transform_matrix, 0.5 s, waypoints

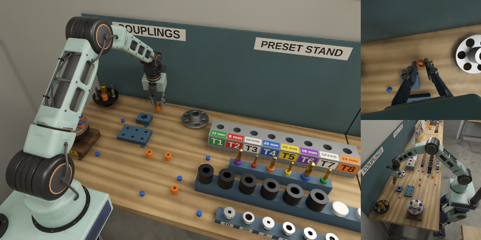R 664 -42 63, 20 2 -98, 11 -99 0, 25. Base. Camera -225 -414 797, 72 21 -66, 28 -96 -1
matrix: 0.973 0.111 0.203 0.664 0.108 -0.994 0.024 -0.042 0.204 -0.002 -0.979 0.063; gripper: 0.025
base: 0.000 0.000 0.000

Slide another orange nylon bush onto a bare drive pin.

matrix: 0.973 0.112 0.203 0.694 0.109 -0.994 0.024 0.137 0.204 -0.001 -0.979 0.127; gripper: 0.016
